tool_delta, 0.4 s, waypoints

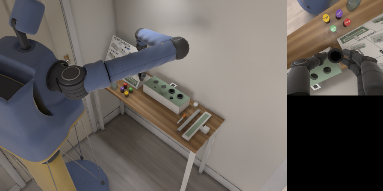R -13 1277 1458, -1 100 1, -24 -2 97, 41, tips 0 -33 176, 15 31 178, -15 31 178. Base. Camera 1441, 0 72 69, 100 0 0

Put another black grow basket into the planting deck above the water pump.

R364409488501500480485t500508498i500492498m500494499 B500500500
